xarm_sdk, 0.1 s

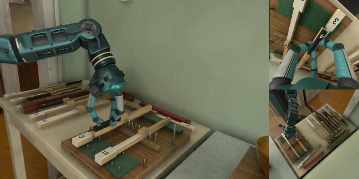R 198 -433 79, 3 -5 -100, 62 79 -2, 23, tips 0 -12 155, 20 12 153, -21 12 153. Base. Camera -321 -524 358, 94 5 -33, 7 -100 6
arm.set_servo_cartesian([197.7, -432.7, 78.6, -178.7, 3.1, 141.8])
arm.set_gripper_position(134)
arm.move_thumb(0.0, -12.0, 154.9)
arm.move_index(20.4, 11.8, 152.6)
arm.move_middle(-20.9, 12.0, 153.4)
base.move(0.0, 0.0, 0.0)

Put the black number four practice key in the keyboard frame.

arm.set_servo_cartesian([197.7, -432.9, 70.5, -178.7, 3.1, 141.8])
arm.set_gripper_position(46)
arm.move_thumb(0.0, 5.5, 145.8)
arm.move_index(17.9, 10.5, 151.9)
arm.move_middle(-17.8, 11.5, 152.6)
base.move(-0.3, 0.0, 0.0)
